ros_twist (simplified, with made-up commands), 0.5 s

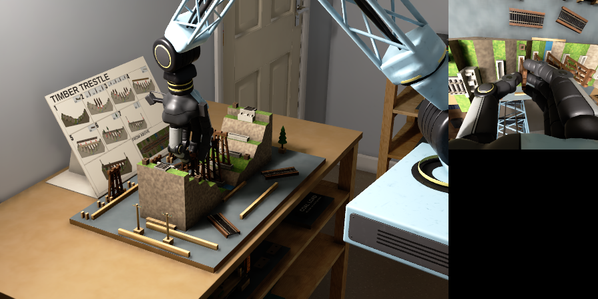R 686 79 157, 3 -14 -99, 14 -98 15, 4, tips 0 -13 176, 30 9 178, 0 14 179, -30 11 177. Base. Camera -278 1166 834, 56 -72 -42, -79 -61 -1

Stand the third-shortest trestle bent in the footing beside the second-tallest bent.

twist: {linear: {x: 0.000, y: 0.000, z: 0.000}, angular: {x: 0.00, y: 0.00, z: 0.00}}
gripper: {position: 0.008}
thumb: {thumb_x: 0.000, thumb_y: -0.011, thumb_z: 0.004}
index: {index_x: 0.000, index_y: 0.005, index_z: 0.001}
middle: {middle_x: 0.000, middle_y: 0.013, middle_z: 0.002}
ring: {ring_x: 0.000, ring_y: 0.005, ring_z: 0.000}
cmd_vel: {linear: {x: 0.000, y: 0.000}, angular: {z: 0.000}}
